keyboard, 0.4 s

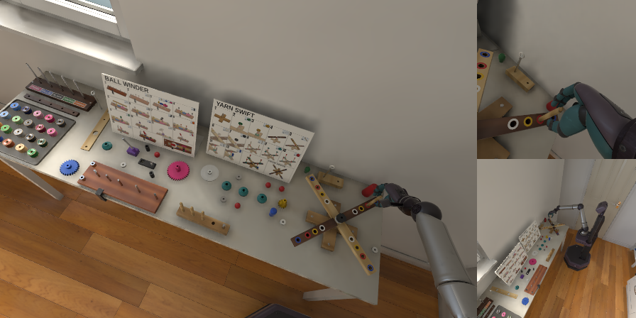R 648 895 371, 0 100 6, 16 -6 99, 26, tips 15 26 125, 23 67 125, 6 67 125, -10 41 65, -21 39 59. Base. Camera 1058, 9 86 50, 100 -10 0

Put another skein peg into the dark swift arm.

> a1 r22 ring 0 -1 0
